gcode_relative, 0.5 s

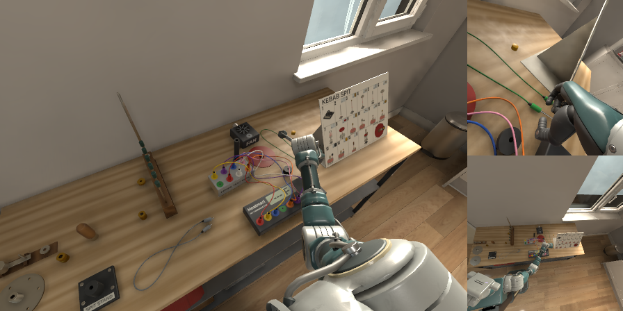R 454 -589 33, -1 -1 -100, 21 -98 0, 15, tips 17 26 107, 17 68 108, 6 44 74, -10 40 66, -21 39 59. Base. Camera 120 -45 740, 57 -33 -76, -51 -86 0

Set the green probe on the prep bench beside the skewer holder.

G91 G1 X11.8 Y-7.1 Z-11.7 A-0.2 B-0.4 C-0.5 S15.5
